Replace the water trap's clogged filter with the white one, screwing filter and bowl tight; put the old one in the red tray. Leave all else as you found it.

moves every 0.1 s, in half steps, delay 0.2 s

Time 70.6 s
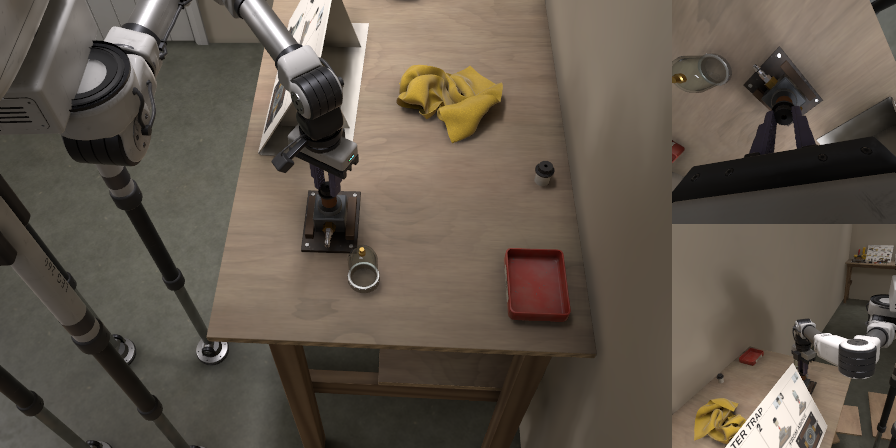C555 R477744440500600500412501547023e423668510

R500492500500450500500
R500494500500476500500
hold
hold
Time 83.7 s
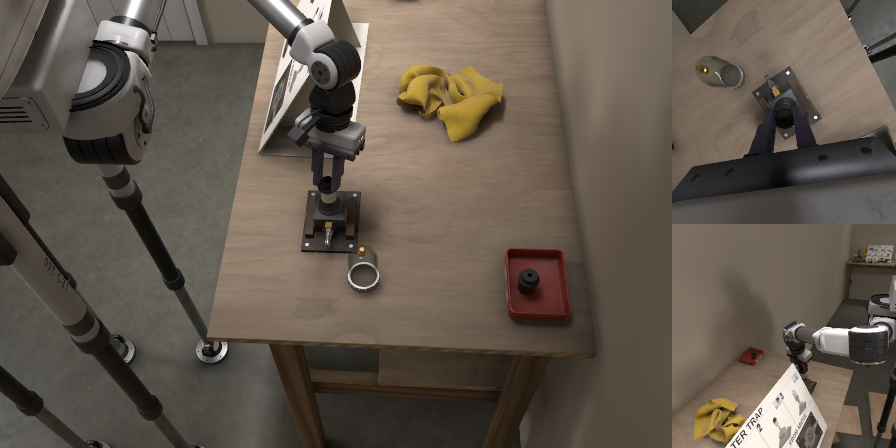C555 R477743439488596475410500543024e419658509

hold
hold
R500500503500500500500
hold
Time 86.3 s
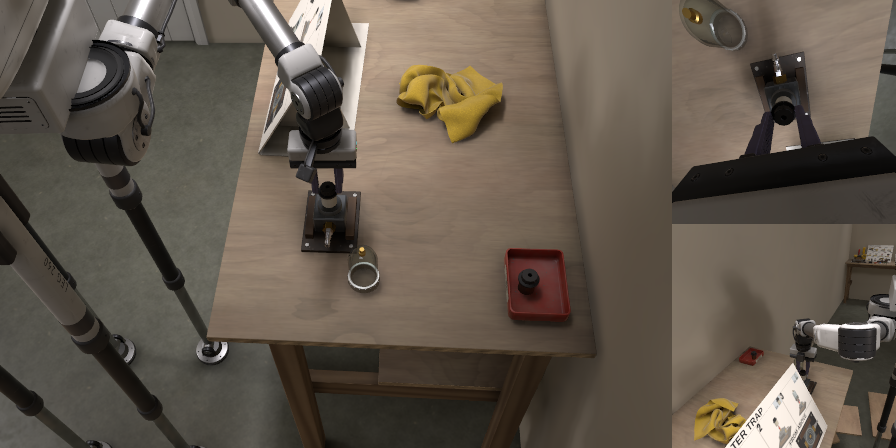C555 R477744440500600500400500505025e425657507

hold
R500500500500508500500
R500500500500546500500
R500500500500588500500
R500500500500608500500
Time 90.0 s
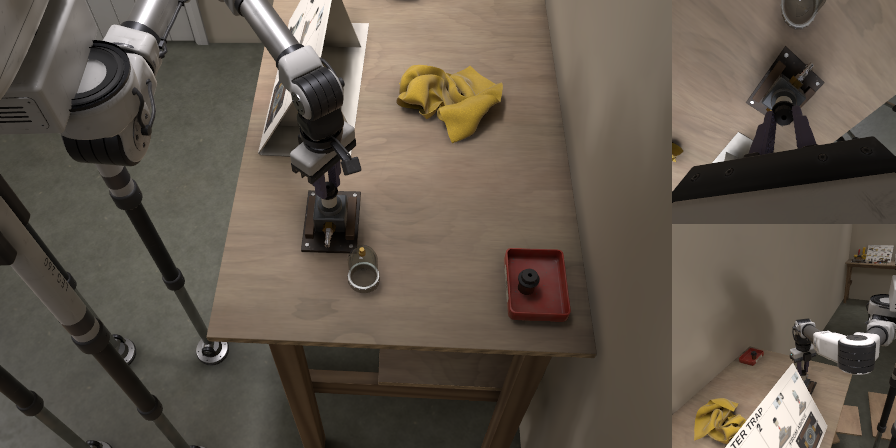C555 R477744440500600500432500427024e424665510

hold
R500500500500492500500
R500500500500456500500
R500500500501418501500e501504501
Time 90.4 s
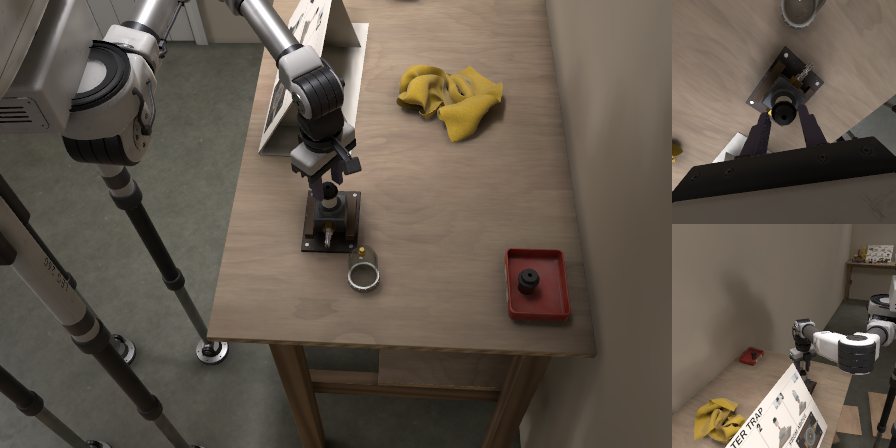C555 R477744440500600500432500426039e424665510

R500500500501398501500
R500500500501396501500
R500500500501396501500
R500500500500394500500
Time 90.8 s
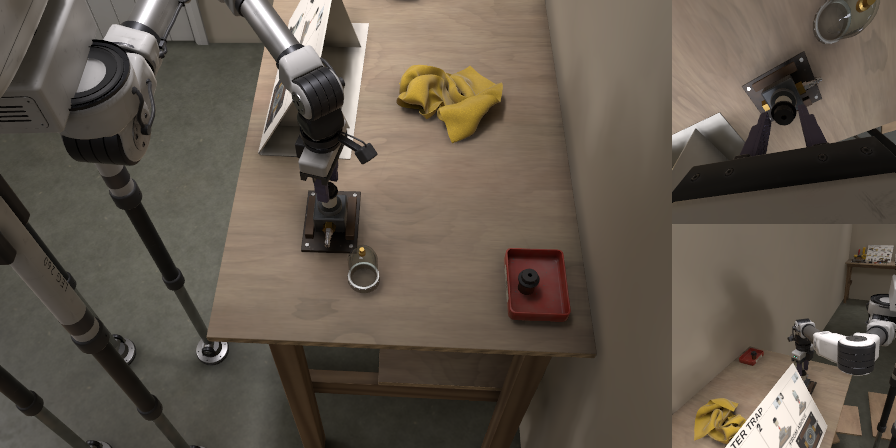C555 R477744440500600500477500403039e424666510

R500500500500394500500
R500500500501396501500
R500500500501396501500
R500500500500396500500
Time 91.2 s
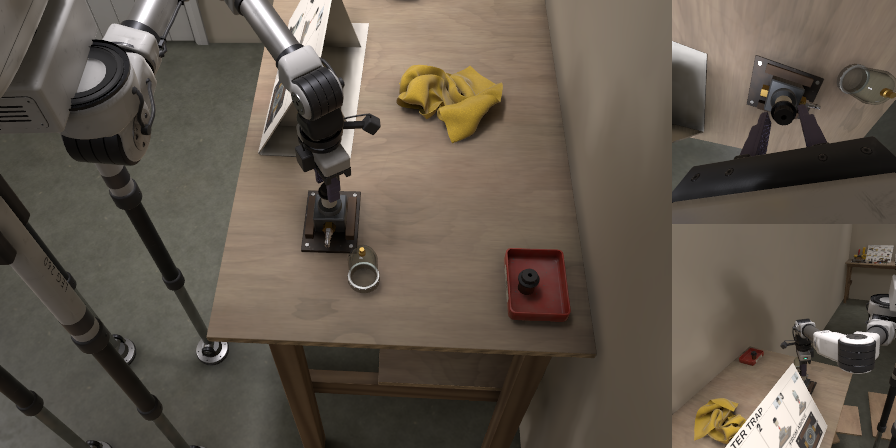C555 R477744440500600500561500421039e424664509

R500500500500396500500
R500500500501396501500
R500500500501394501500
R500500500500394500500e497502500
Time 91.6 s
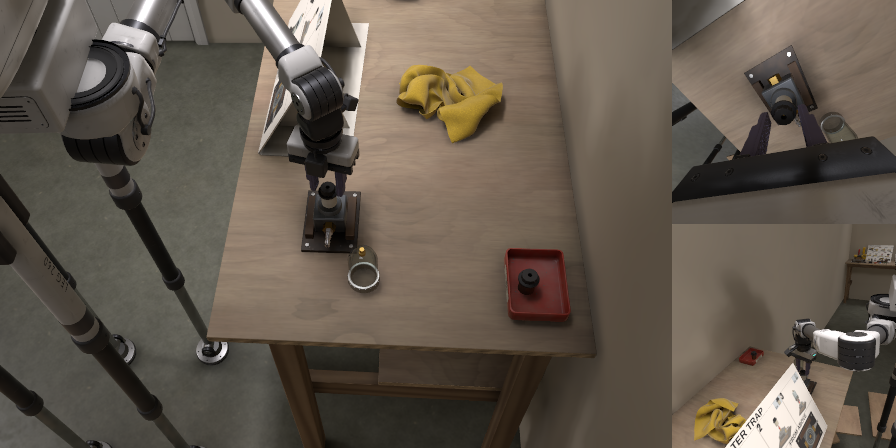C555 R477744440500600500599500486039e424662509

R500500500500396500500
R500500500500396500500
R500500500500396500500
R500500500501396501500
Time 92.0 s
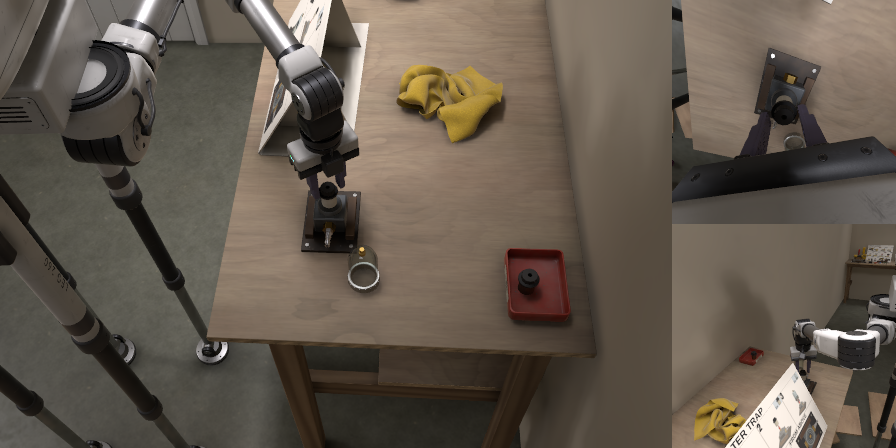C555 R477744440500600500580500560039e424662509

R500500500501396501500
R500500500500394500500
R499500499500394500500
R500500500501396501500
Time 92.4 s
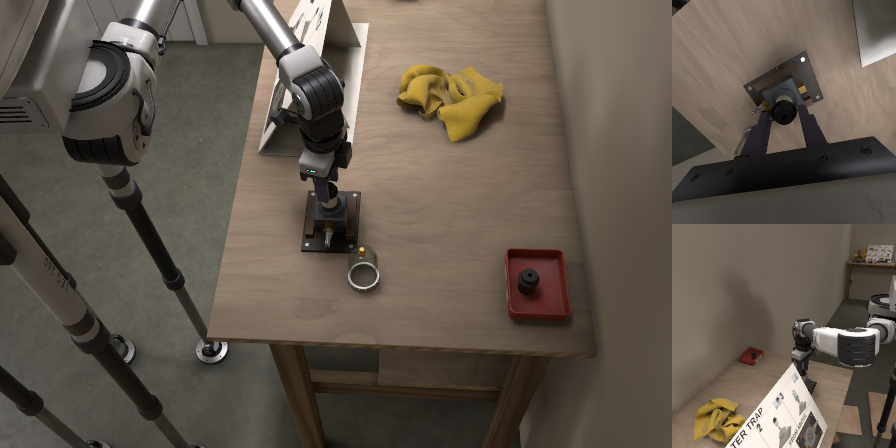C555 R477744440500600500514500599039e424660508

R500500500501396501500e503500500
R500500500500402500500
R500500500500438500500
hold
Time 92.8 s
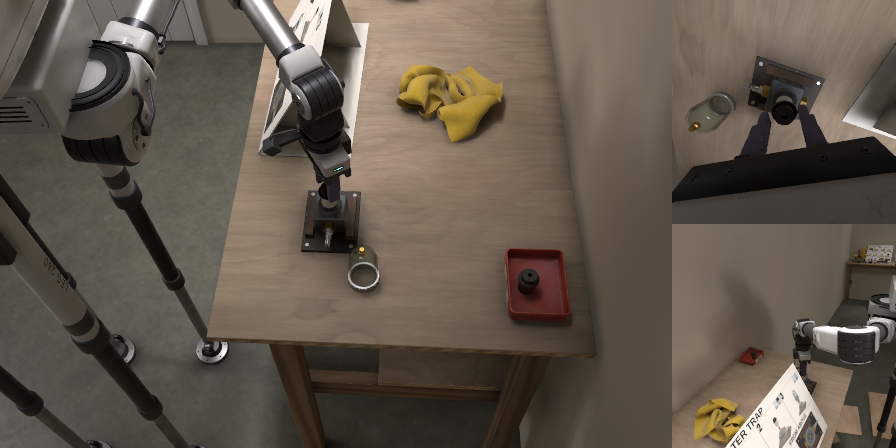C555 R477744440500600500448500585039e425659508

hold
R500500500500500500475
hold
hold
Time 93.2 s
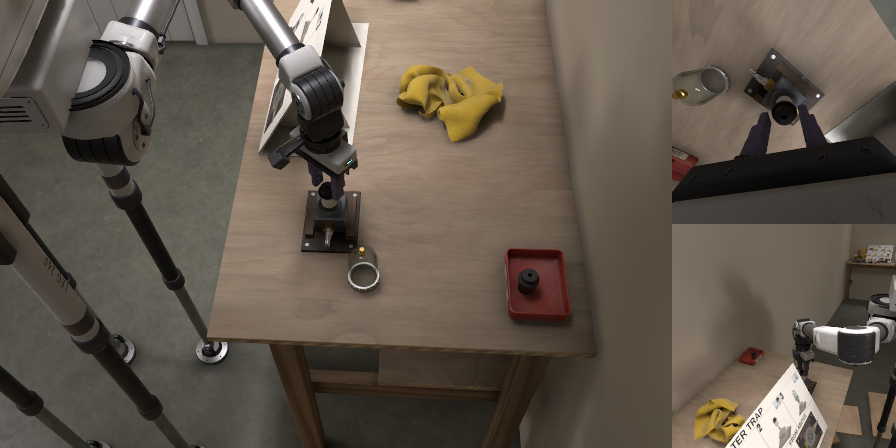C555 R477744440500600500426500568039e425659508

hold
hold
hold
hold
hold
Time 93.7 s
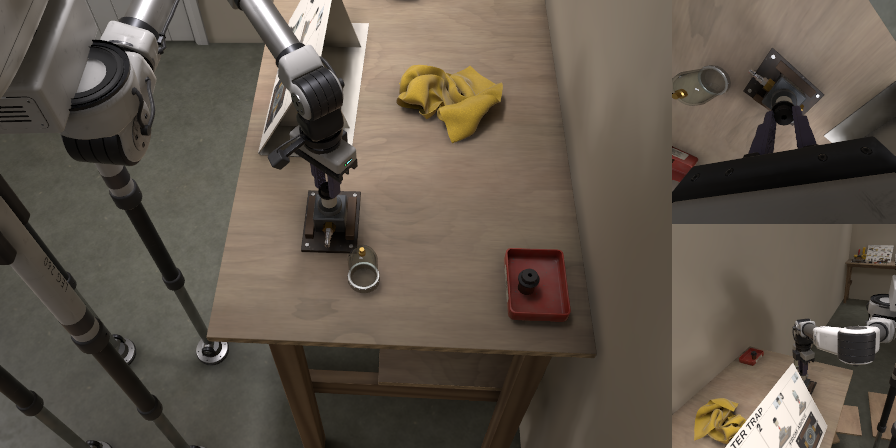C555 R477744440500600500426500568024e425659508

R500500500500508500500
R500500500500546500500
R500500500499588499500
R500500500499608499500
R500500500499612499500
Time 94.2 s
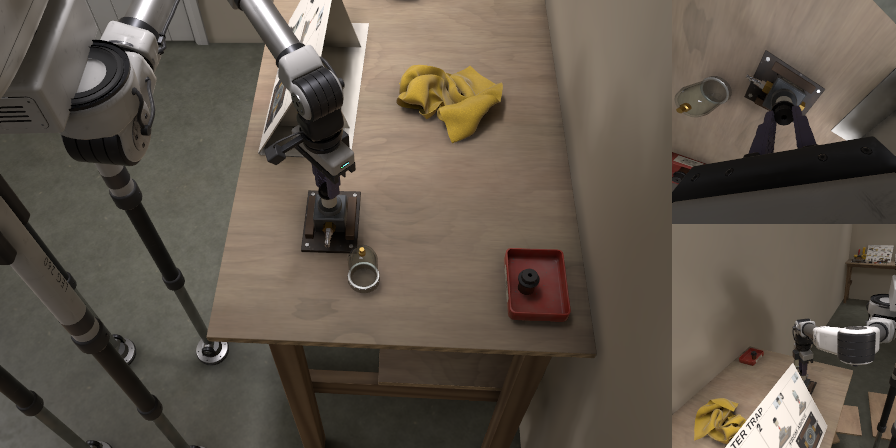C555 R477744440500600500444500583024e425659508

R501500499499612499500
R501500499499610499500
R501500499497610500500
R500500500497612500500e496516504
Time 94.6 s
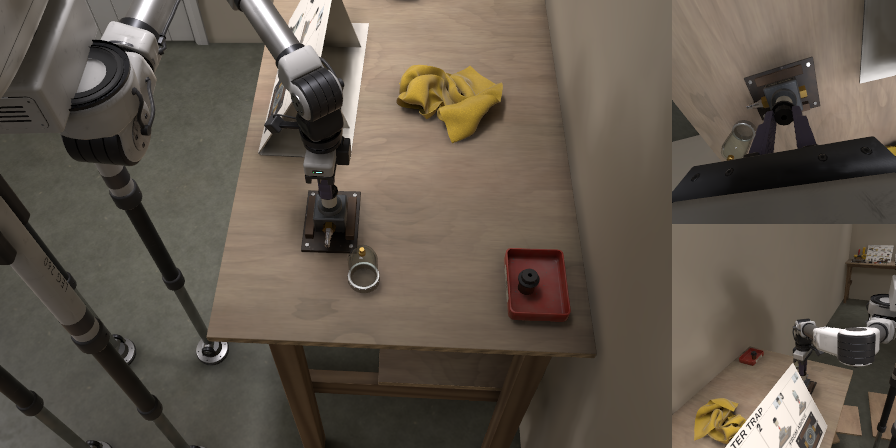C555 R477744440500600501524499597024e425660508

R500500500497612500500
R500500500499612499500
R501500499499612499500
R501500499500610500500
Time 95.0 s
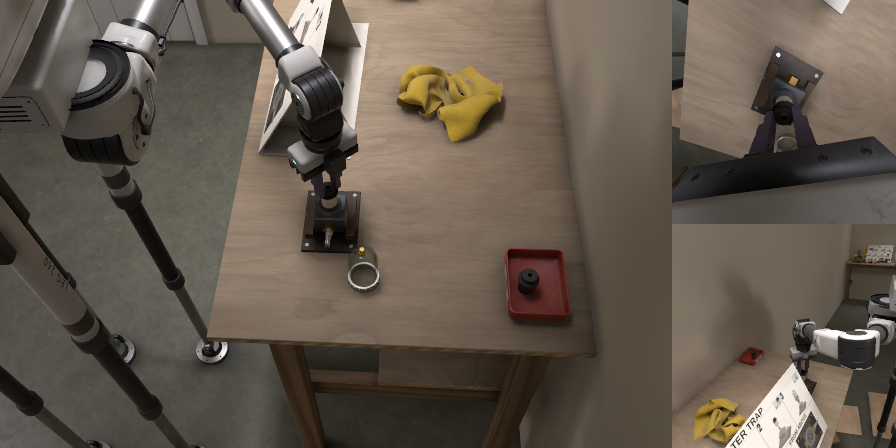C555 R477744440500600500592500538024e424662509

R501500499499610499500
R500500500499612499500
R500500500499612499500e499512501
R501500499499612499500
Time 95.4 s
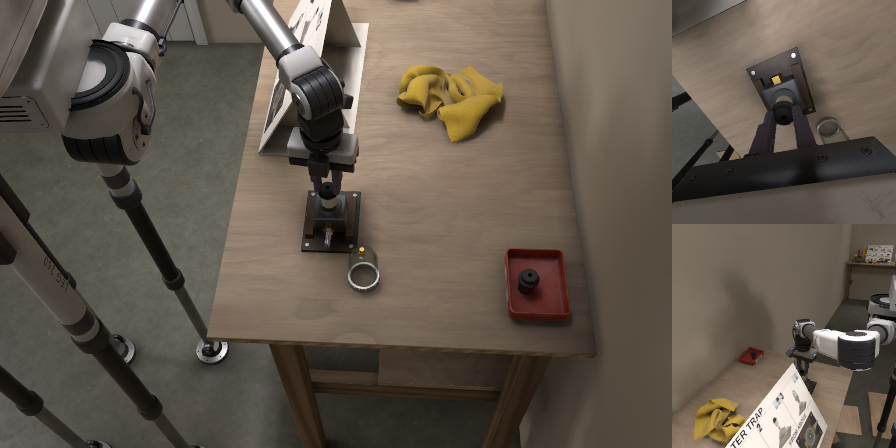C555 R477744440500600500594500467024e424663509

R501500499499612499500
R501500499499612499500
R500500500499610499500
R500500500496604499500
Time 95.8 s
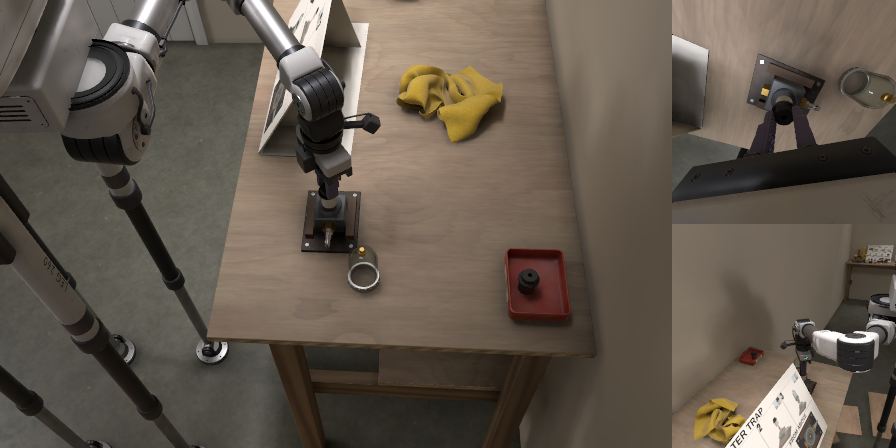C555 R477744440500600501539501408024e425664509

R500500500497566500500
hold
hold
hold
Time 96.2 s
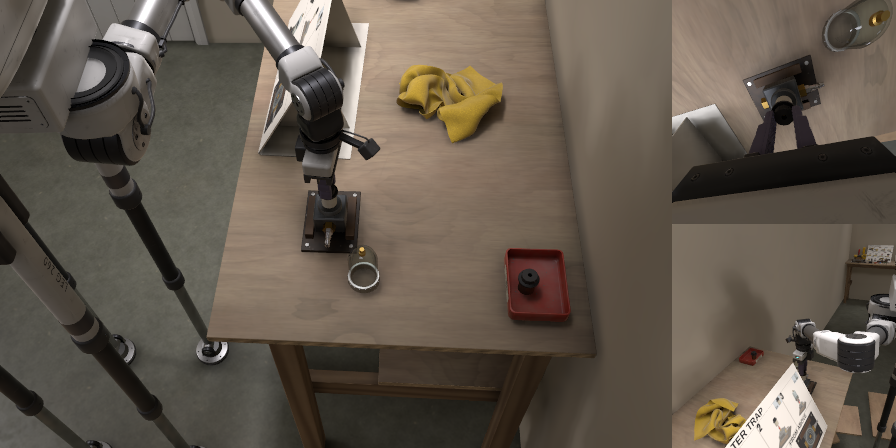C555 R477744440500600500480500402024e424664509

R500500500500500500515
hold
hold
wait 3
R499500499500476500500
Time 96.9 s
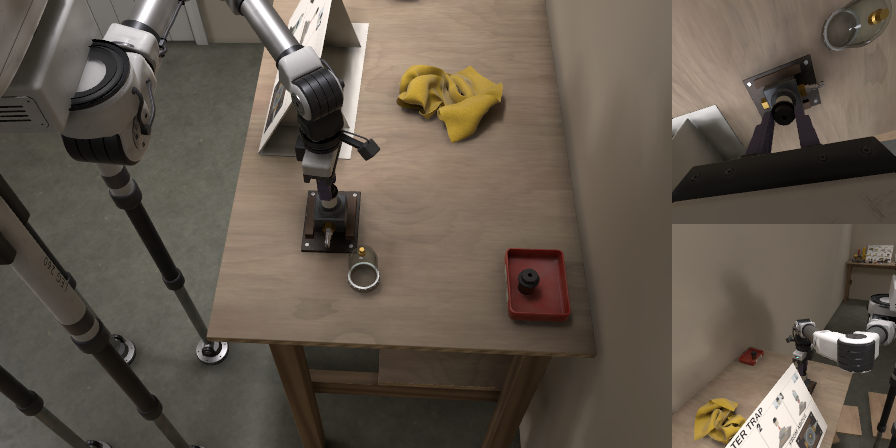C555 R477744440500600501480501402037e424664509

R499500499500434500500
R500500500500406500500e497502500
R500500500500398500500
R500500500499396501500
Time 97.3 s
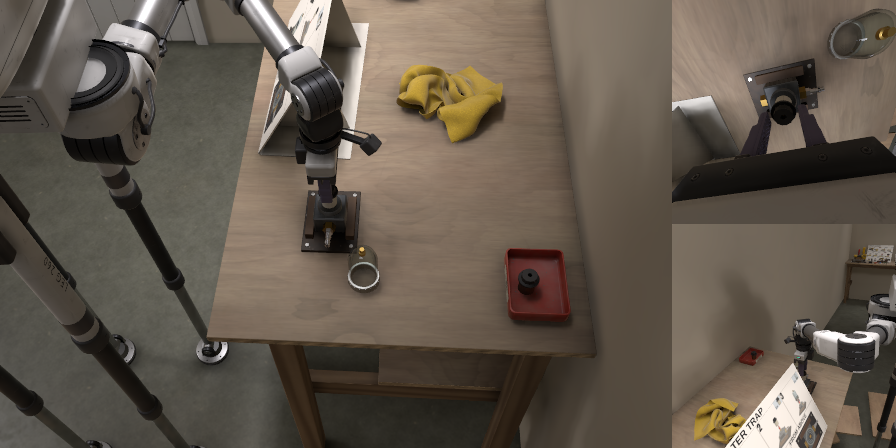C555 R477744440500600500502500400039e424664509

R500500500500394503500
R500500500501394501500
R500500500501396501500e501502501
R500500500500396500500
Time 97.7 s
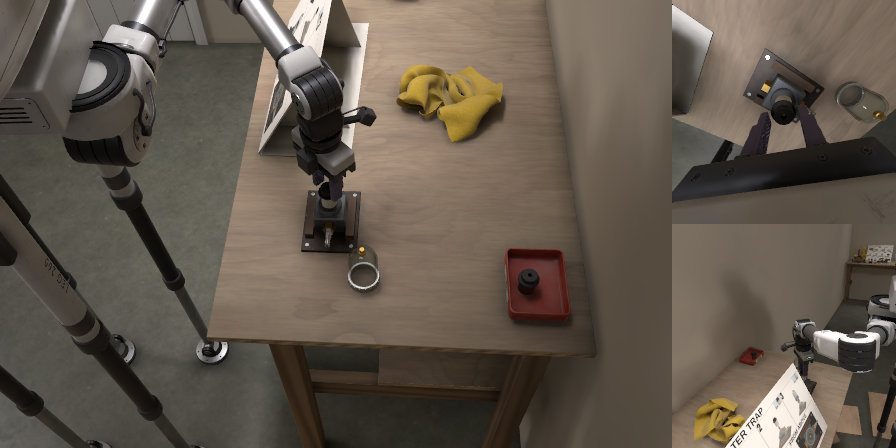C555 R477744440500600500572500430039e424664509

R500500500500396500500
R500500500501396501500
R500500500501396501500
R500500500500396500500
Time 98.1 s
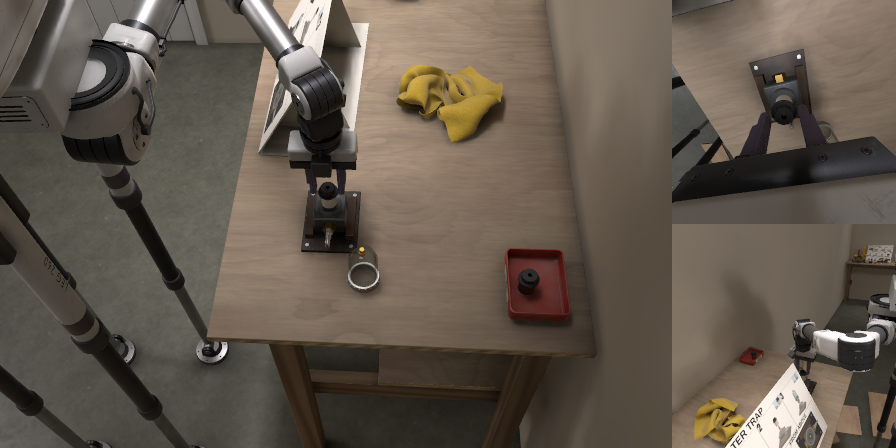C555 R477744440500600500599500511039e424663509

R500500500500394500500
R500500500500394500500
R500500500501396501500
R500500500501396501500
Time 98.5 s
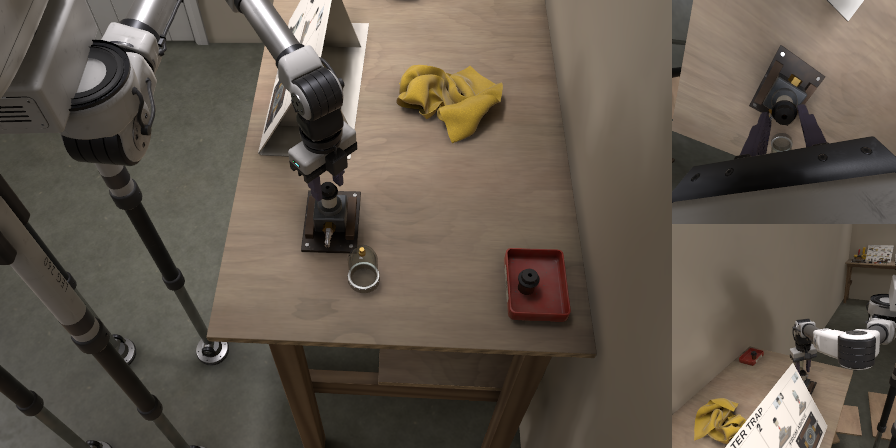C555 R477744440500600500562500578039e424662509

R500500500501396501500
R500500500500396500500
R500500500500394500500e497500500
R500500500501394501500
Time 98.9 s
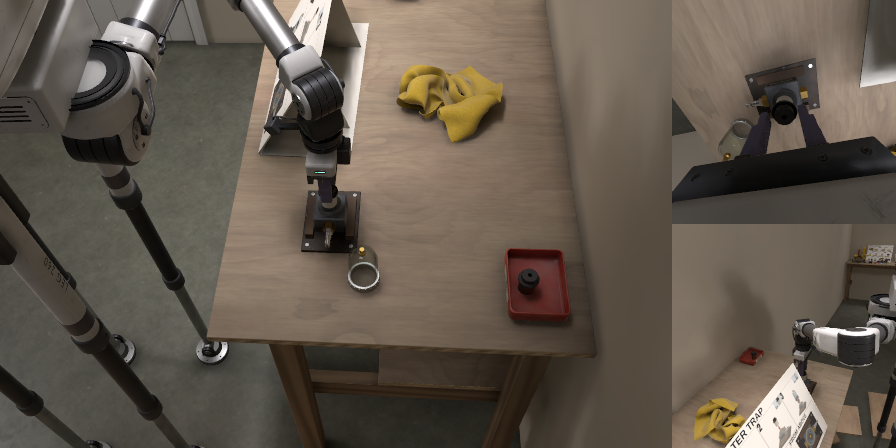C555 R477744440500600500499500600039e425660508

R500500500501396501500
R500500500500396500500
R500500500500396500500
R500500500501418501500
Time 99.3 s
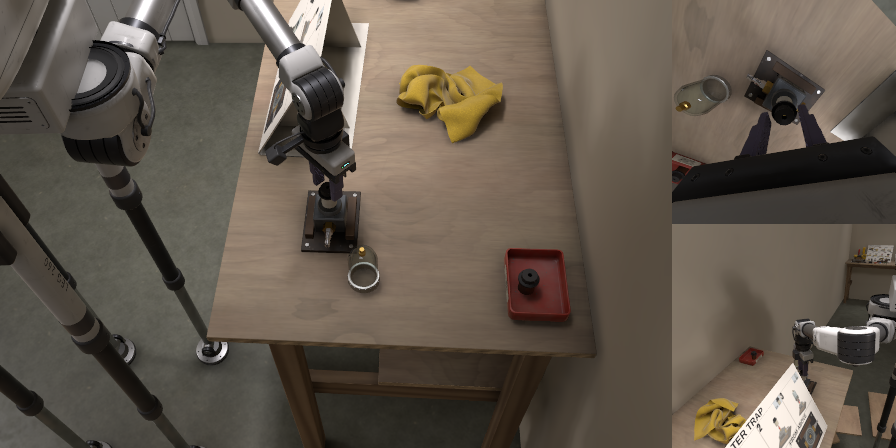C555 R477744440500600500428500570039e425659508

R500500500501460501500
hold
hold
R500500500500500500475
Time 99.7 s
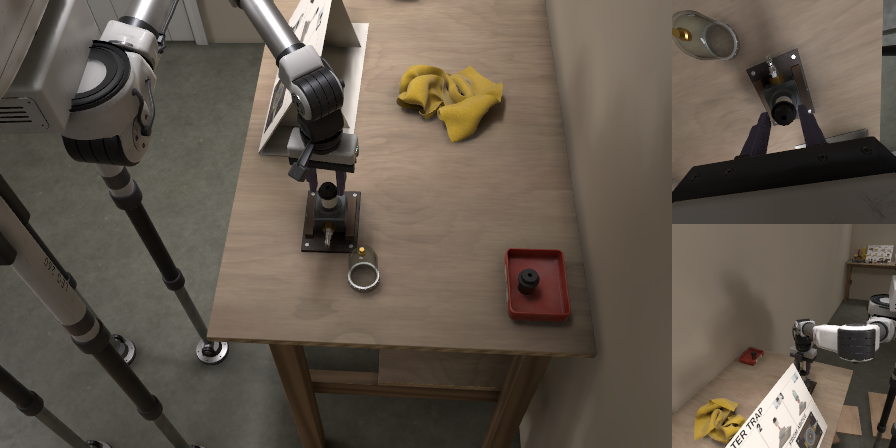C555 R477744440500600500402500520039e425658507

hold
hold
hold
hold
hold
